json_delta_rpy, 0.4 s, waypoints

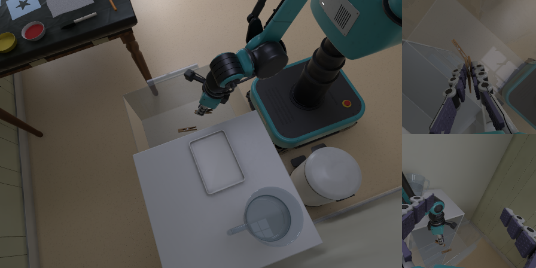R 517 -13 1221, 71 70 -7, 70 -70 15, 116. L 650 144 816, 26 -19 -95, -60 -80 -1, 11. Camera 722 526 1568, -5 -37 -93, -94 34 -9

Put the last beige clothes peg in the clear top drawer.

{"right": {"position": {"x": 0.0, "y": 0.1, "z": 0.0}, "rotation": {"roll": 0.1, "pitch": -0.1, "yaw": 0.0}}, "left": {"position": {"x": -1.9, "y": -14.7, "z": -84.0}, "rotation": {"roll": 2.8, "pitch": 3.8, "yaw": -3.8}, "grip": 0.00}}
